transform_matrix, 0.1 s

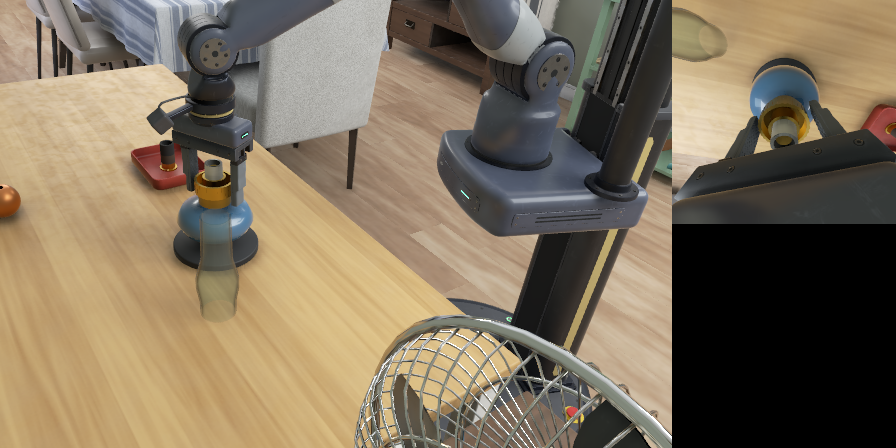R 612 108 868, -1 0 -100, 78 -63 -1, 72. Base. Camera 647 926 1346, -23 -81 -55, -97 22 8
matrix: 0.630 0.777 -0.011 0.612 0.777 -0.630 0.000 0.108 -0.007 -0.008 -1.000 0.868; gripper: 0.072
base: 0.000 0.000 0.000

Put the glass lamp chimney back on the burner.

matrix: 0.630 0.776 -0.010 0.613 0.776 -0.630 0.000 0.108 -0.006 -0.008 -1.000 0.885
